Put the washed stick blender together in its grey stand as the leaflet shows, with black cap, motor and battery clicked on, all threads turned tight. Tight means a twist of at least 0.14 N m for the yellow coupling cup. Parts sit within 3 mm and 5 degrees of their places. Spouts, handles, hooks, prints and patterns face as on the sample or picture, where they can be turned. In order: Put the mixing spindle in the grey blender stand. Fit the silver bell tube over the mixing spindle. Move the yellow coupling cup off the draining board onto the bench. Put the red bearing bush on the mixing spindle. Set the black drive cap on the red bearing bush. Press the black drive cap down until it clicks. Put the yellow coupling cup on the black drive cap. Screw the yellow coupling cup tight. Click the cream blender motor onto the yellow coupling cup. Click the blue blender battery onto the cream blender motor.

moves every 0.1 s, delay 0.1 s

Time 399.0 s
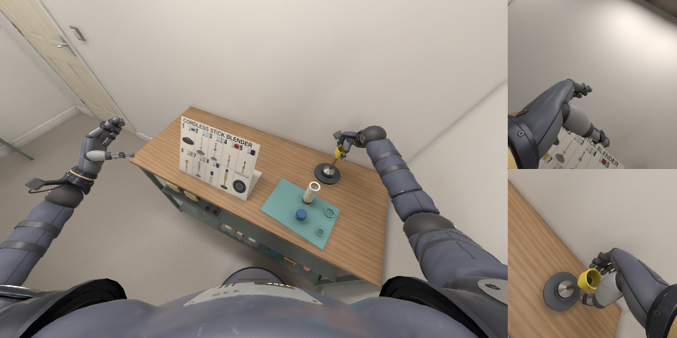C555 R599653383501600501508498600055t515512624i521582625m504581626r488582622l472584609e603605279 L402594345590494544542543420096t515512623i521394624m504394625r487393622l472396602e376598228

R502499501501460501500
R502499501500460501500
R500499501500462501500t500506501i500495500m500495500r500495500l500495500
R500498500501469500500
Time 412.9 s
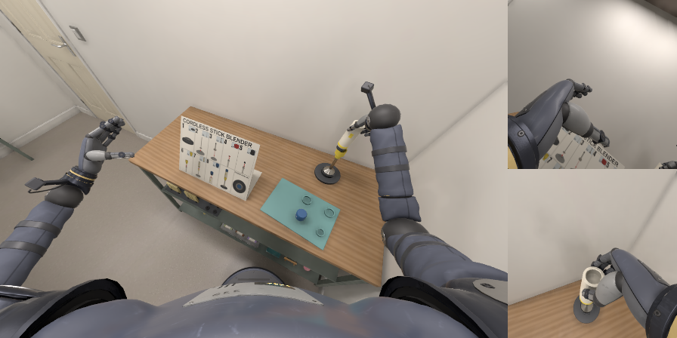C555 R599618384480586548592500539037t514520624i520571626m503573625r487565622l472567609e591613278 L402594345590494544542543420096t515512623i521394624m504394625r487393622l472396602e376598228

R500500501497500499500
R499500501496500498500
R499501501496500498500
R500502501497500498500
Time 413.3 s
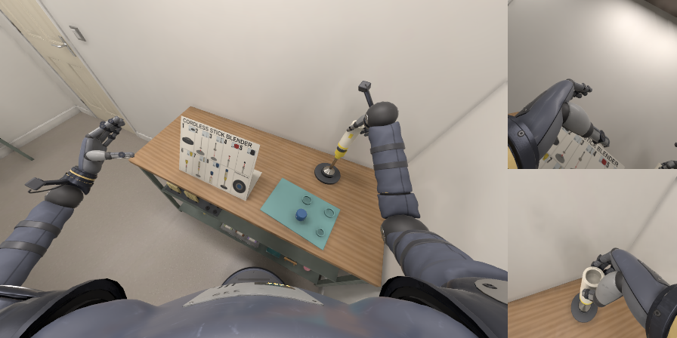C555 R599618384482588544592500539037t514520624i520571626m503573625r487565621l472567609e591612280 L402594345590494544542543420096t515512623i521394624m504394625r487393622l472396602e376598228

R500504500498500499500
R500507499499500499500
R500511499
R500515499
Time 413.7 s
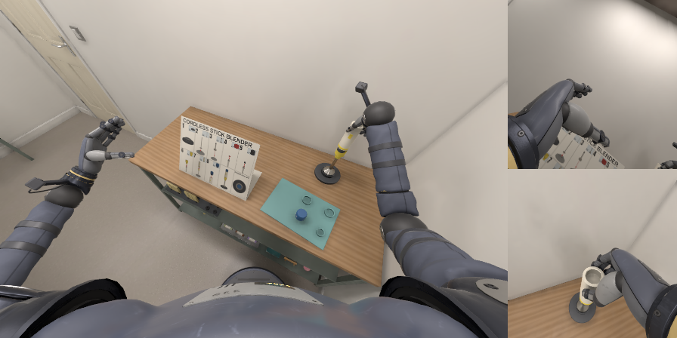C555 R599620385484589542592498539037t515520624i520571626m503573625r487565621l472567609e591611281 L402594345590494544542543420096t515512623i521394624m504394625r487393622l472396602e376598228

R500518499
R500518500
R500518501497500501500t506551475i500469488m502485495
hold
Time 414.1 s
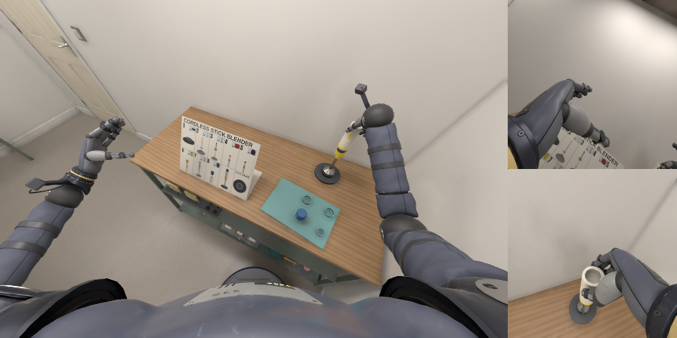C554 R600620386484589544592498539037t516520624i521571626m503573625r487565621l472567609e592612281 L402594346590494544542543420096t515512623i521394624m504394625r487393622l472396602e377598229

R500517500
hold
Ri491471489
hold
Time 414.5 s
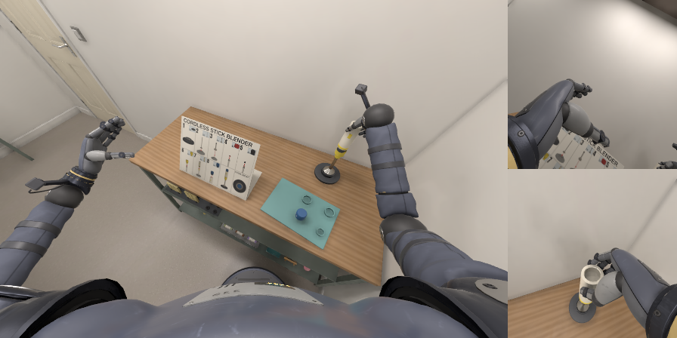C554 R600621385483589543592499539035t520522624i529570626m505574625r488564621l472567609e591612281 L402594346590494544542543420096t515512623i521394624m504394625r487393622l472396602e376598229

hold
R500512501
R500508501
R500501501
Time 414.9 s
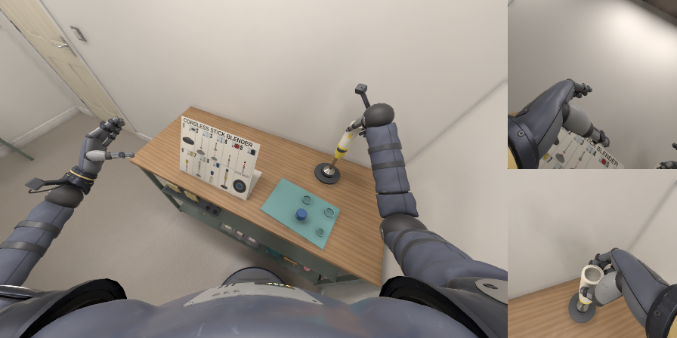C555 R600620385483589542592499540036t520522624i526571626m504574625r487564621l472567609e591612281 L402594345590494544542543420096t515512623i521394624m504394625r487393622l472396602e376598229

R499493501
R499490501
R500489500
R500492498
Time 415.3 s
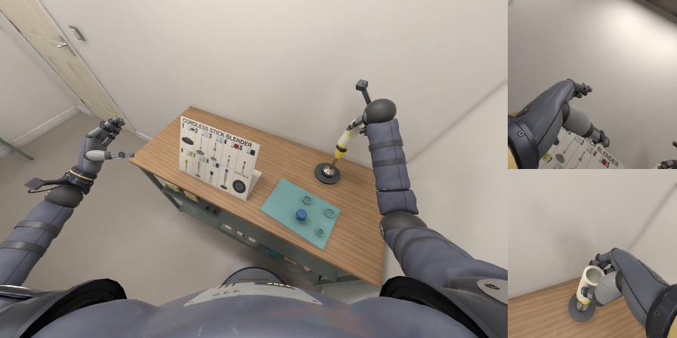C555 R599618384483590541592500539036t518522624i525571626m503575625r487565621l472567609e590611281 L402594345590494544542543420096t515512623i521394624m504394625r487393622l472396602e375598228

hold
hold
hold
hold
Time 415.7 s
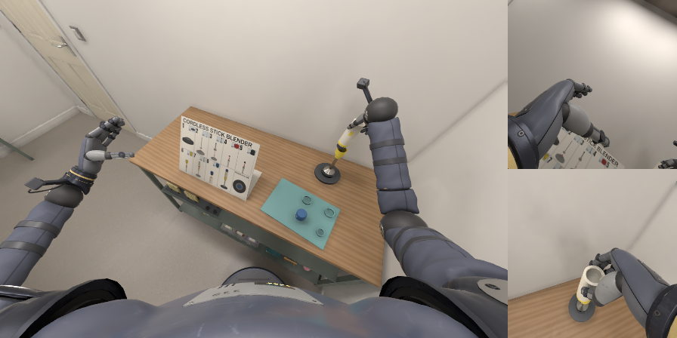C555 R599617384483590541592499539036t518522624i525571626m503575625r487565621l472567609e591611282 L402594345590494544542543420096t515512623i521394624m504394625r487393622l472396602e376598228

hold
hold
R499498499499500499500
R500499499499500498500
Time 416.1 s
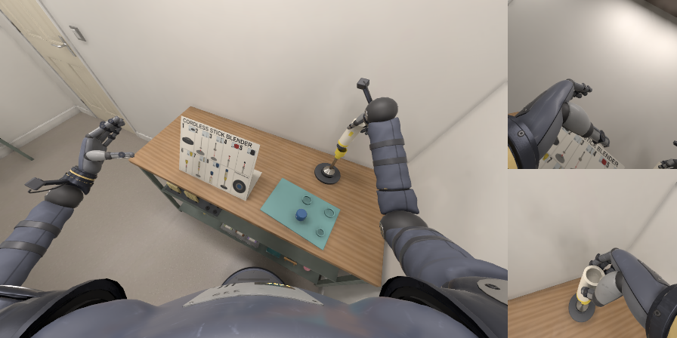C555 R599617384483590541592499539036t518522624i525571626m503575625r487565621l472567609e591611282 L402594345590494544542543420096t515512623i521394624m504394625r487393622l472396602e376598228

R500499499498500497500
R499499499497500496500
R499499499497500497500t504548476
R499499499498500498500
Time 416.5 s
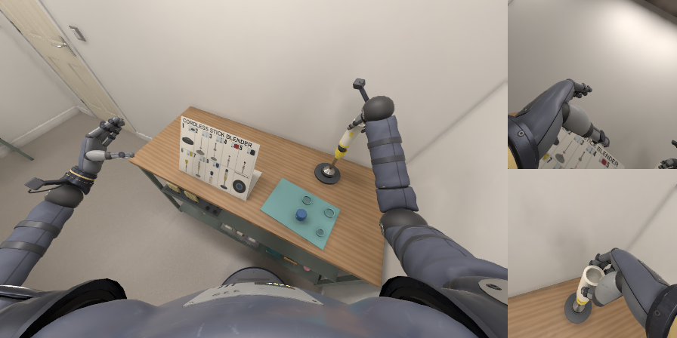C555 R599617384488592538592496539036t518522624i525571626m503575625r487565621l472567609e591610283 L402594345590494544542543420096t515512623i521394624m504394625r487393622l472396602e376598228

hold
hold
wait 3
R499503499500500499500
R499507499501500498500
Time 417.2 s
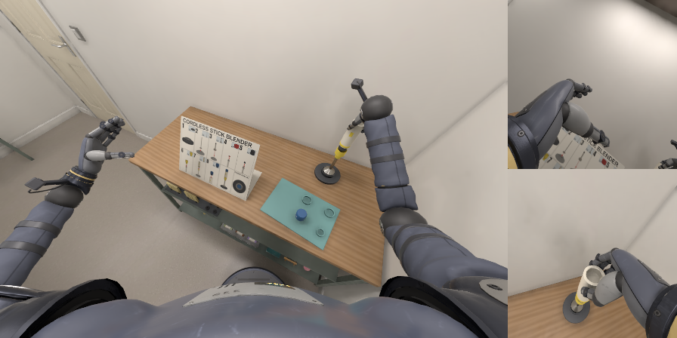C555 R599617384489592536592496539036t518522624i525571626m503575625r487565621l472567609e590609284 L402594345590494544542543420096t515512623i521394624m504394625r487393622l472396602e376598228

R499511499
R500512500
R500513499499500500500
R499516499
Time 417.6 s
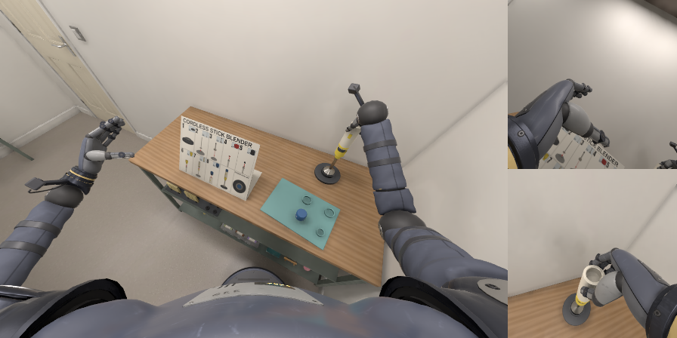C555 R599620385491592538592493539036t520523624i525572626m503574625r487564621l472567609e590611283 L402594345590494544542543420096t515512623i521394624m504394625r487393622l472396602e376598228

R500516500
Rt500546477i495467487m501482494
hold
Rt501547477i493469488r500496499
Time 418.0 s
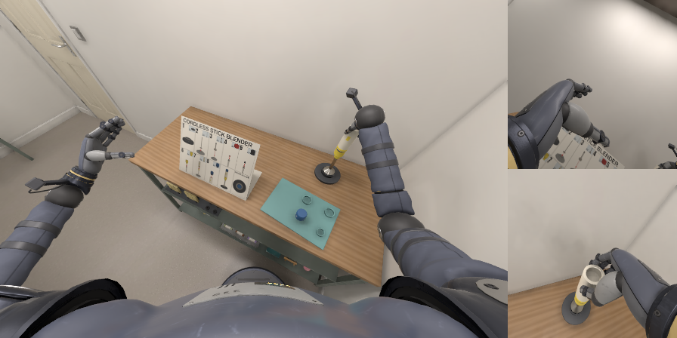C555 R599624384491592537592494539035t521523623i527572626m503575625r488564621l472567609e590612281 L402594345590494544542543420096t515512623i521394624m504394625r487393622l472396602e376598228

Ri489473490
hold
Rt504547477r501498499
Ri491471489
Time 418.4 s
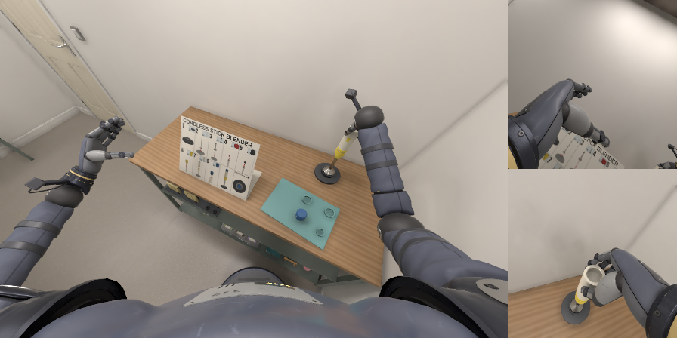C555 R599625384491593537592493539034t519523623i529570626m503575625r486564621l472567609e590612282 L402594345590494544542543420096t515512623i521394624m504394625r487393622l472396602e376598229

hold
Ri493469488r502495499e503499499
R499503499
R499508500500499501500
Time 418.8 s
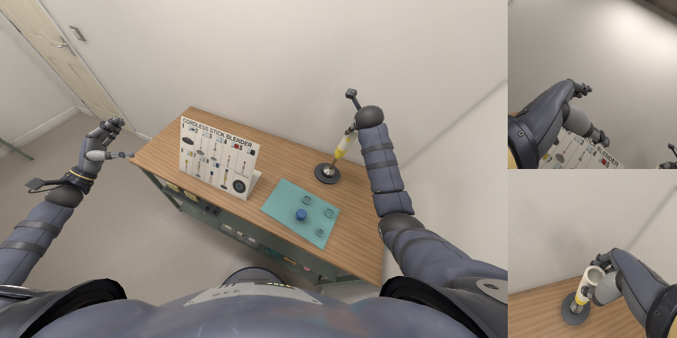C555 R599625384491592537592493539035t519524623i522572626m501575625r486565621l472567609e590612281 L402594345590494544542543420096t515512623i521394624m504394625r487393622l472396602e376598228

R499515500
R499522499499499502500
R499526499498498502500t501547476m503484495r502494498
R500529499
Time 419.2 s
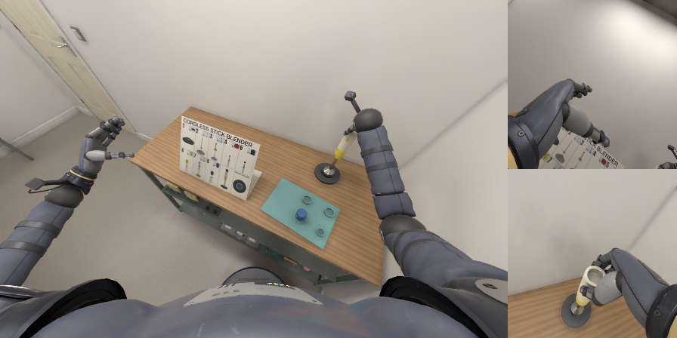C555 R600626385492592539591491541034t522523623i520572626m502573624r486565621l472567609e591612281 L402594345590494544542543420096t515512623i521394624m504394625r487393622l472396602e376598229

R500530499
hold
hold
R500525500
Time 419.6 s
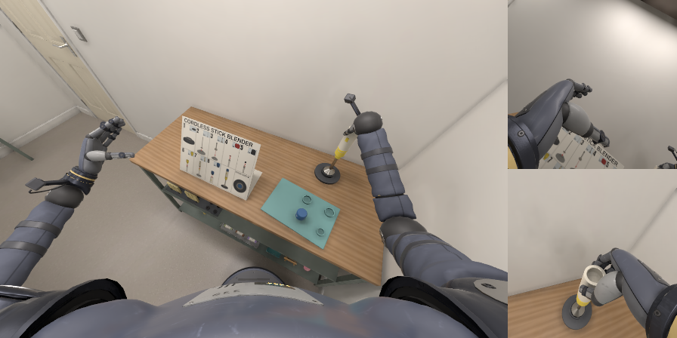C554 R600626386492591541590489542034t523524623i519572626m503573623r487565621l472567609e592613281 L402594346590494544542543420096t515512623i521394624m504394625r487393622l472396602e377598230

R500521500
R500513500495502503500
R500506500496503503500t499537486i501475493m501488498r501496499
R500502500t500514497i501491499m501496500r500499500
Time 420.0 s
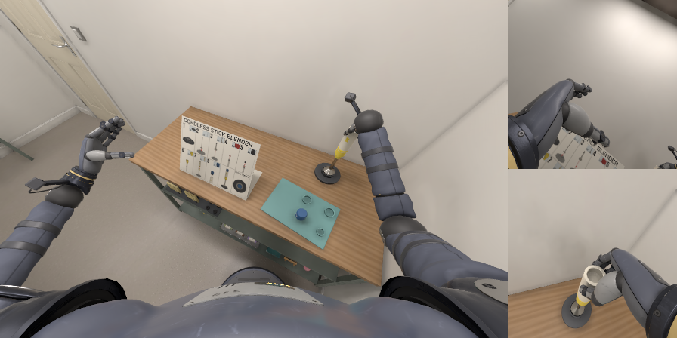C555 R600626385491592539590491542034t522523623i519572626m503573623r487565621l472567609e591612281 L402594346590494544542543420096t515512623i521394624m504394625r487393622l472396602e376598229

R500500499498502502500t501500500i499501500m500501500r500501500l500501500
R499499499t501499500i499503500m500502500r500502500l500503500
Rt501498499i499504499m500503499r500504500l500504500
Rt501497499i499504500m500503500r500504500l500505500
